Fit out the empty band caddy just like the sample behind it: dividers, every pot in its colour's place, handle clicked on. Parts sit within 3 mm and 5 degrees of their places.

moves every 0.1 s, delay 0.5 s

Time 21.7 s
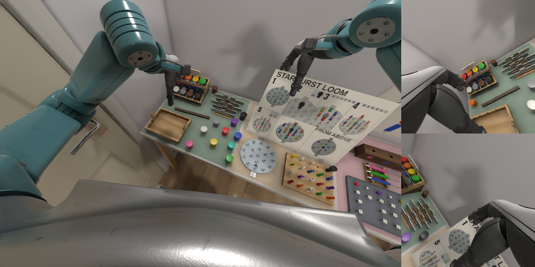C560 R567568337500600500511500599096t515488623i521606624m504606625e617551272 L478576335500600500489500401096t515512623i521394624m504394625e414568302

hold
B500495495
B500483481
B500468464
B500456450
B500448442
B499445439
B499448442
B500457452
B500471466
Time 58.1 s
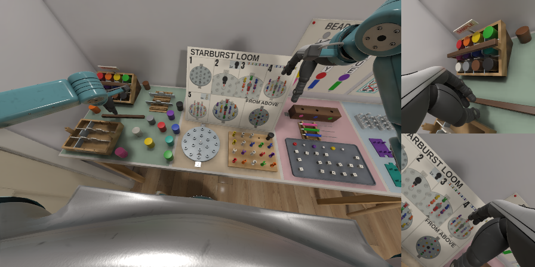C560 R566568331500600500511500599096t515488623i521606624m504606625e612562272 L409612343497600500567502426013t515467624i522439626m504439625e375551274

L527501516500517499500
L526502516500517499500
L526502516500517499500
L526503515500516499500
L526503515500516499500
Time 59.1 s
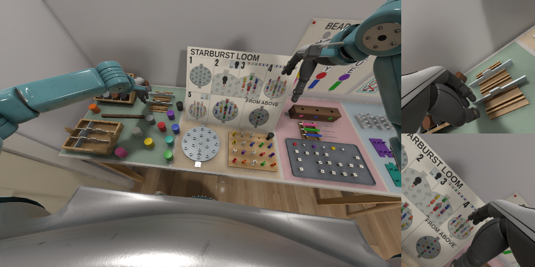C560 R566568331500600500511500599096t515488623i521606624m504606625e612562272 L438614361499600500508500400013t515467624i522439626m504439625e386555287

L501502501500501500500
L500500500
hold
hold
L501506499
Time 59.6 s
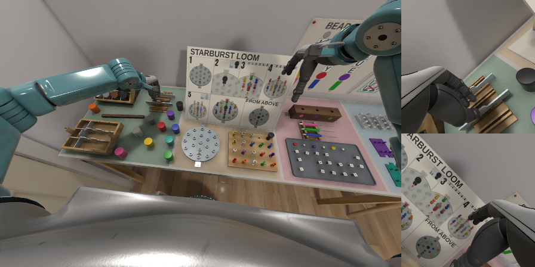C560 R566568331500600500511500599096t515488623i521606624m504606625e612562272 L446617366500600500490500401013t515467624i522439626m504439625e391556292

L501511498500501500500
L501514498
L500513499t500496500i499505500m500502501
L500509500t500494500i499507500m500504501
Li500507499m500505500
L500501500t500495500i500507499m500506500
Lt500495500i500503500m500506500
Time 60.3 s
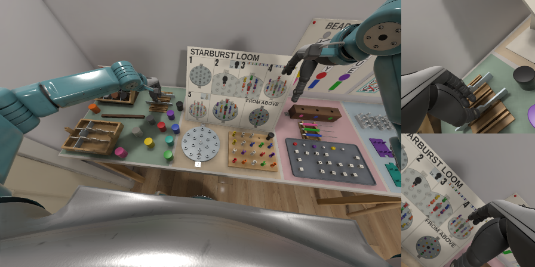C560 R566568331500600500511500599096t515488623i521606624m504606625e612562272 L447620366500600500489500401013t515467624i522439626m504439625e392557292

Lt500499499i500502499m500501499
Lt501495498i500504498m500501499
L500499500t501491496i499507497m501502498
L500491500t501492498i499506498
L498480499501499500500t500494498i499505498m500502499
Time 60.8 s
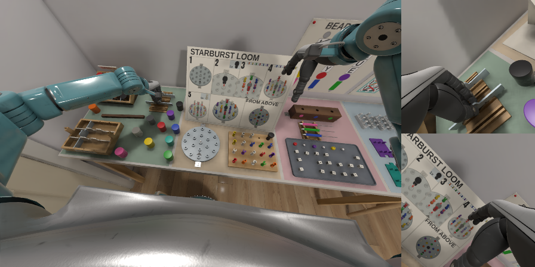C560 R566568331500600500511500599096t515488623i521606624m504606625e612562272 L447623366500600500488500401001t515461625i521446626m504445626e392558292

L491472493501494500500t500496499i500504499m500501500
L483470488500488500500i500503499
L477477484500484500500t501497499m500501499
L475487482500482500500
L474494481500481501500
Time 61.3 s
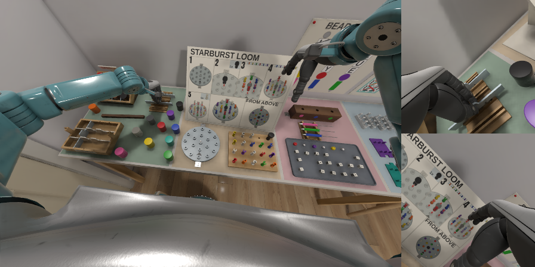C560 R566568331500600500511500599096t515488623i521606624m504606625e612562272 L446620366500600500489500401000t515460624i521446626m504446625e391557292

L473497481500481501500t500497499i500502499
L473498481500481501500e488495487
L473499481501481501500e489493488
L473500481501480501500m500501500
L473501480500480501500
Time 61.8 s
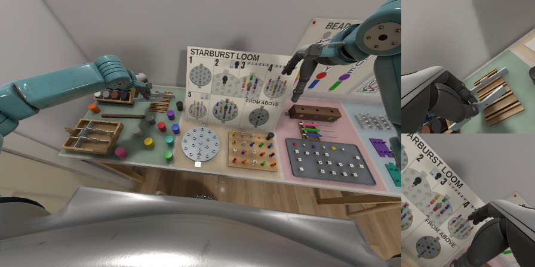C560 R566568331500600500511500599096t515488623i521606624m504606625e612562272 L436609358500600501514501401000t515461624i521446626m504445625e383553285

L473501480500481501500
L473500481500481501500t501498499
L473500481500481500500
L473501481500481500500
L473501481500481501500
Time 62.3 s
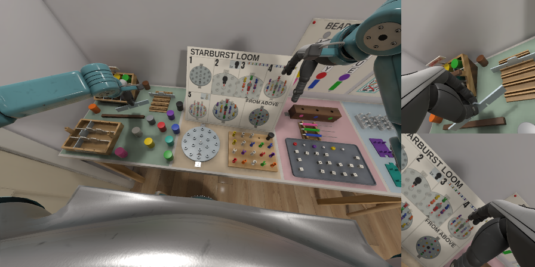C560 R566568331500600500511500599096t515488623i521606624m504606625e612562272 L421608348498600502549503413000t515461624i521446625m504445625e377550278

L473500480500481501500
L473501480500481501500
L474501481500481501500
L474501482500481501500
L475501483501482501500
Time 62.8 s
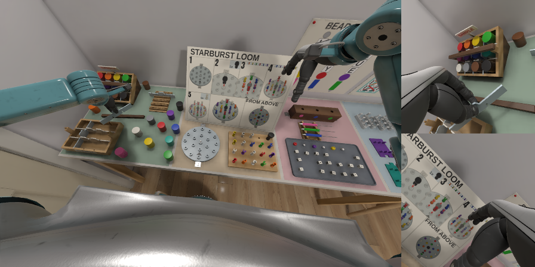C560 R566568331500600500511500599096t515488623i521606624m504606625e612562272 L406608337497600502577504436001t515461624i521446625m504445626e373548271

L476503483501483501500
L477505484500484500500
L483507488500488500500
L489509492500492500500
L495507496
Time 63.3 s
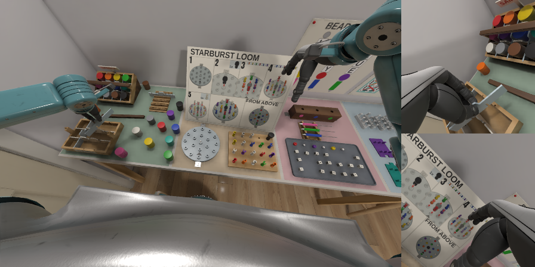C560 R566568331500600500511500599096t515488623i521606624m504606625e612562272 L392609327495600501594505467001t515461624i521446625m504445626e370546265

hold
L500500500500500501500
hold
hold
hold
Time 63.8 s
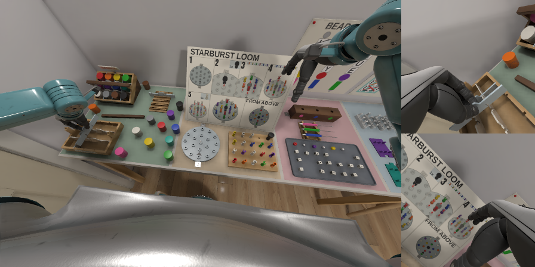C560 R566568331500600500511500599096t515488623i521606624m504606625e612562272 L383612320494600501599506489001t515461624i521446625m504445626e368544261

L500501500498499499500
L500502500496498499500
L500503501495498499500
L500503500496498500500
L500503500497498500500
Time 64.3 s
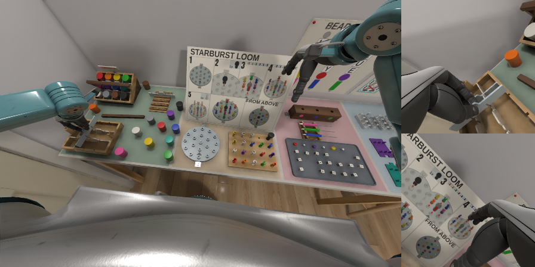C560 R566568331500600500511500599096t515488623i521606624m504606625e612562272 L383612320494600501599506489001t515461624i521446625m504445626e368545262

L499504500
L499504501499500500500
L500503500
L500503500
L500504500
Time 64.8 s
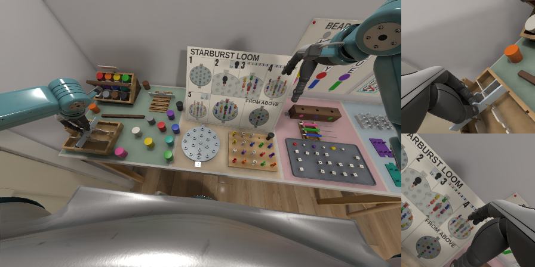C560 R566568331500600500511500599096t515488623i521606624m504606625e612562272 L383614320495600494600504492001t515461624i521446625m504445626e369546264

L500504501
L501503502
L501502501501500500500
L500503500502500500500
L499504498503500500500
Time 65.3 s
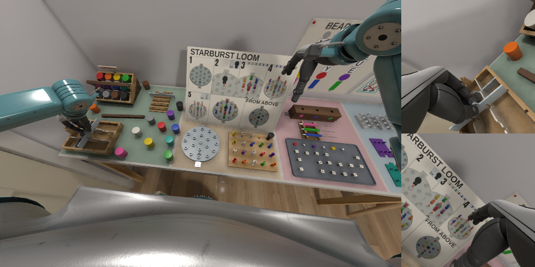C560 R566568331500600500511500599096t515488623i521606624m504606625e612562272 L383616320495600493600504492001t515461624i521446625m504445626e370547265

L500504498504500499500
hold
L500500500501500500500
hold
hold
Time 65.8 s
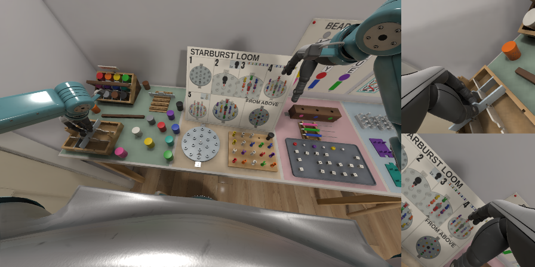C560 R566568331500600500511500599096t515488623i521606624m504606625e612562272 L383618320495600495600505492001t515461624i521446625m504445626e370548264

L500504499t500495499i500504499m500502499
L500507499501500500500t500494499
L500509500
L500508500t500495499
L500506500t500499500i500501500m500501500
Lt500501500i500499500m500499500
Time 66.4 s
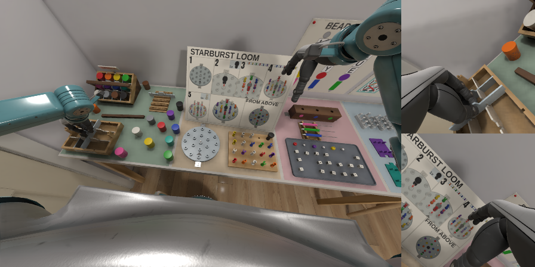C560 R566568331500600500511500599096t515488623i521606624m504606625e612562272 L383618320496600498600504492000t515461624i521446625m504445625e369547264

L500501500t500502500i500499500m500499500
Lt500502500i500498500m500498500
Lt500503500i500497500m500497500
Lt500504500i500494500m500495500
hold
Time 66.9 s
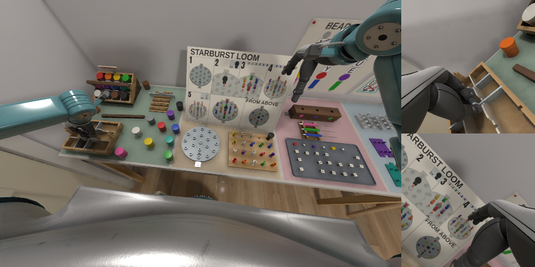C560 R566568331500600500511500599096t515488623i521606624m504606625e612562272 L383622320496600499600504492001t515461625i522446626m504445626e370549264

hold
L502491502500501500500
L506481505500504500500
L513477512500509500500
L521478519500515500500e503495510
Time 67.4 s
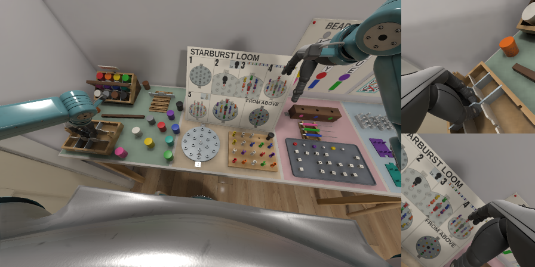C560 R566568331500600500511500599096t515488623i521606624m504606625e612562272 L383622320496600499600504492009t515465625i522441626m504441626e370549264

L525483524499518500500e505500513
L526489525499519499500e507503514
L526494524500518499500
L527495524500518499500
L527497525500519499500
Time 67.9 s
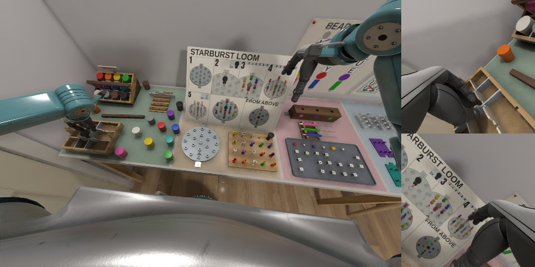C560 R566568331500600500511500599096t515488623i521606624m504606625e612562272 L387615323496600499598504483012t515467625i522439626m504439626e370547266

L527499525500519499500
L527500525500519499500
L527501525500520499500
L527502525501520500500
L527502524501519500500
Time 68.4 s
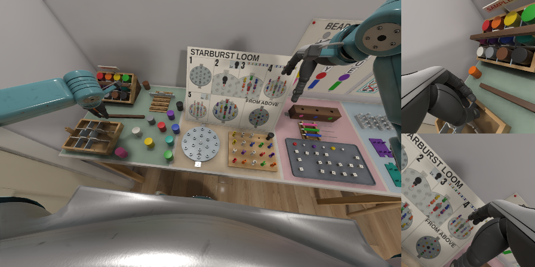C560 R566568331500600500511500599096t515488623i521606624m504606625e612562272 L401610337496600499586503450012t515467625i522439626m504439626e375549274

L527502524500519499500
L527502525500519499500e511501514
L526503524500518499500e512500515
L526503524500518499500
L525503524500518499500
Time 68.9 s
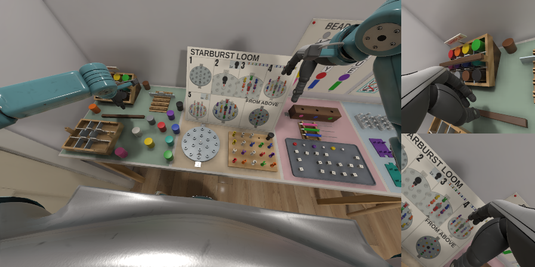C560 R566568331500600500511500599096t515488623i521606624m504606625e612562272 L416610350497600500563502422012t515467625i522439626m504439626e380553282

L525503523500518499500
L524504522500518499500
L524505522500517499500
L524505522501517499500
L522506521501516499500
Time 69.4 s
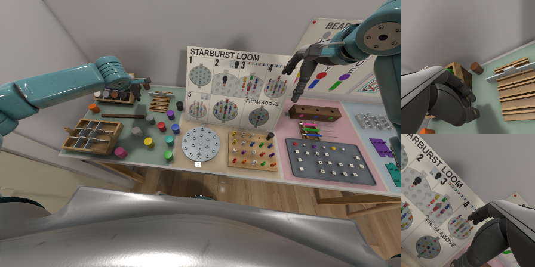C560 R566568331500600500511500599096t515488623i521606624m504606625e612562272 L430611364498600500532501405013t515467625i522439626m504439626e388554290

L517507517500512499500
L512507511500508500500
L506505505501505500500
L502502501
hold
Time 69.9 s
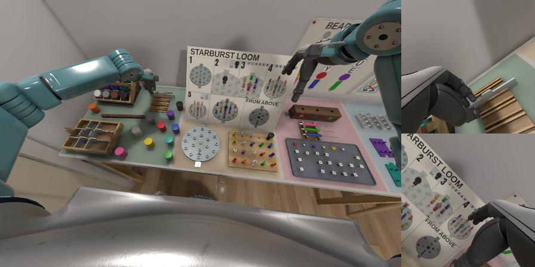C560 R566568331500600500511500599096t515488623i521606624m504606625e612562272 L443614376500600500500500400013t515467625i522439626m504439626e397555297

L500500500
L500501500
L501506501
L501511502
L501513501
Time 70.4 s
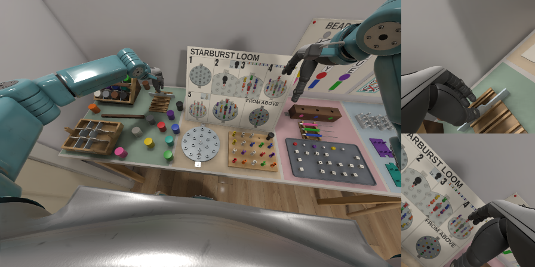C560 R566568331500600500511500599096t515488623i521606624m504606625e612562272 L448616380500600500489500401013t515467625i522439626m504439626e400556299

L501512500t501495500i499504500m500504500
L500509500t501493500i499507500m500506500
L500504500i500507500m500506500
L500501500t500494499i500507499m500506499
Lt500497499i500503499m500501499
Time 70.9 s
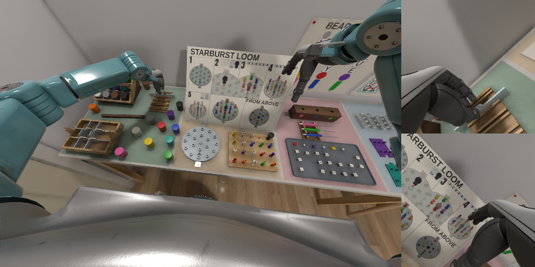C560 R566568331500600500511500599096t515488623i521606624m504606625e612562272 L448620380500600500489500401013t515467625i522439626m504439626e402558299

Lt500493498i500504498m500501499
Lt501489496i499506497m500502498
L500498500i499507497
L500490500t501493497i499506498e498492501
L498482498500498500500t500495498i500505498m501502499
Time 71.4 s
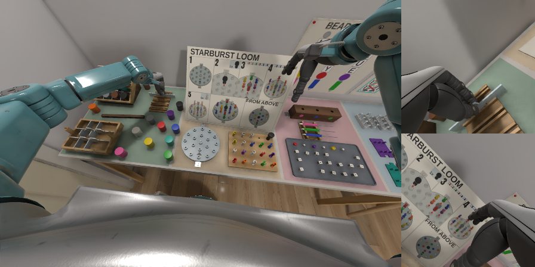C560 R566568331500600500511500599096t515488623i521606624m504606625e612562272 L448623380500600500489500401000t515461625i521446626m504446626e402559299

L491478490500492500500t500495499i500504499m501501500
L483479481500486500500t500496499i500503499
L479483477500483500500m500501500
L478490475500482501500
L478495474500482501500t501497499
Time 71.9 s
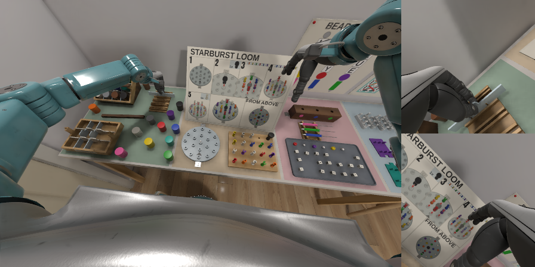C560 R566568331500600500511500599096t515488623i521606624m504606625e612562272 L448619380500600500490500400000t515460624i521446625m504445625e401557299

L478497474500481501500i500502499
L477498474500481500500
L477499474500481500500e486496488
L477500474500481501500
L477499474500481501500
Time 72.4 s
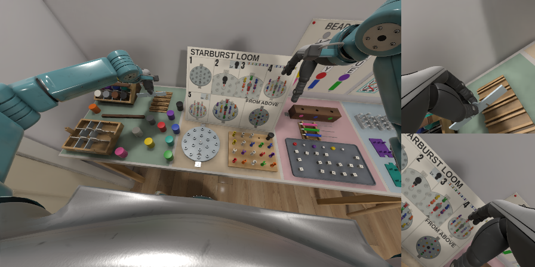C560 R566568331500600500511500599096t515488623i521606624m504606625e612562272 L437611368499600501520501402000t515460624i521446626m504445626e390555292

L477499474500481501500
L477499474500481501500
L477500474500481501500
L478499475500481501500
L477499475500481501500
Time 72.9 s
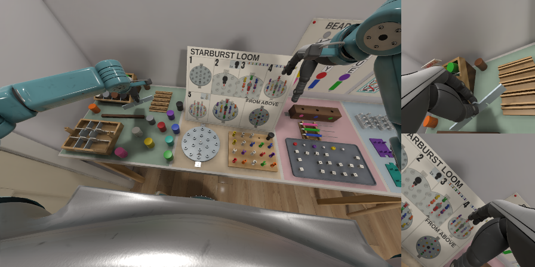C560 R566568331500600500511500599096t515488623i521606624m504606625e612562272 L425610354498600502553503415000t516460624i521446625m504445625e383553285

L477499474500481500500
L478500474500481500500
L478500475500481501500
L478500476500482501500
L479500476500483501500
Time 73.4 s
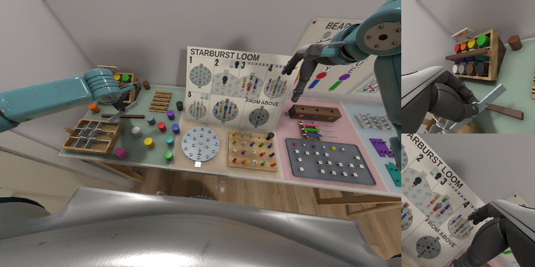C560 R566568331500600500511500599096t515488623i521606624m504606625e612562272 L412610340496600502580505440000t516460624i521446625m504445625e378552278

L480501477500483500500e493492489
L481503479500484500500e494492490
L485507484499488501500
L491509490499492501500
L496506496
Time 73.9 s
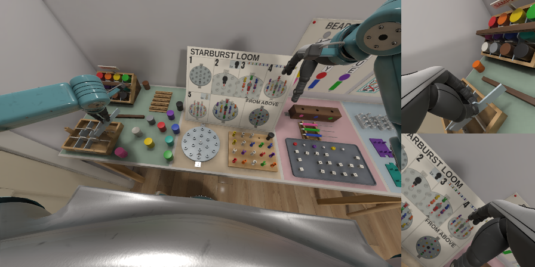C560 R566568331500600500511500599096t515488623i521606624m504606625e612562272 L400609326495600502595506470000t516460624i521446625m504445625e373550271

hold
hold
L500500500
hold
L500501500498499499500
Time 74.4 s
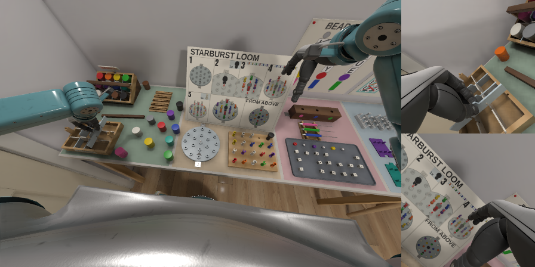C560 R566568331500600500511500599096t515488623i521606624m504606625e612562272 L394613319494600501599506489000t516460624i521446625m504445625e371549267

L500502500495499499500
L500503500494499499500
L500503500495499499500
L500503500497499500500
L500503500
L500503500499500500500
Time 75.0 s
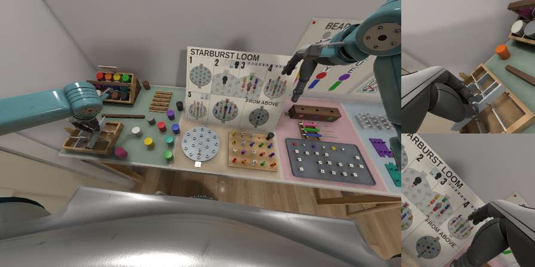C560 R566568331500600500511500599096t515488623i521606624m504606625e612562272 L394613319495600497599505490000t516460624i521446625m504445625e372549268

L500503500
L500504500
L500504501
L500504501
L500503502
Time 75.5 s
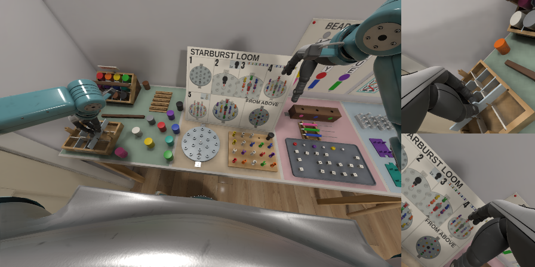C560 R566568331500600500511500599096t515488623i521606624m504606625e612562272 L394615318495600492599504491000t516460624i521446625m504445625e372550270

L500503501501500500500
L500503500502500500500
L500503498503500500500
L500503498504500500500
hold
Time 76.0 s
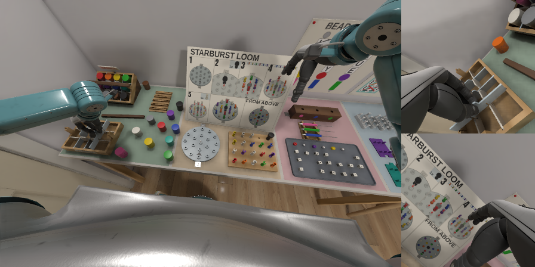C560 R566568331500600500511500599096t515488623i521606624m504606625e612562272 L394617319495600491599504491000t516460624i521446625m504445625e373551270

L500501499
hold
hold
L500504500t501495499i499503499m500502499
L500508500501500499500t501493498i499505499m500503499
